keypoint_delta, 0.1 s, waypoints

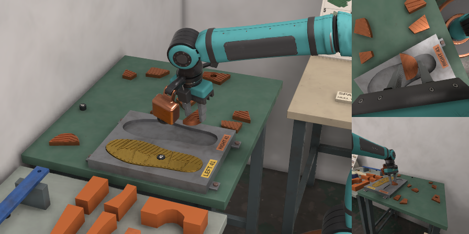R 47 846 1398, 12 98 17, 80 1 -60, 38. Camera 930, 0 52 85, 100 1 0

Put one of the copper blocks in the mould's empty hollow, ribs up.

R525502473515500478460499533
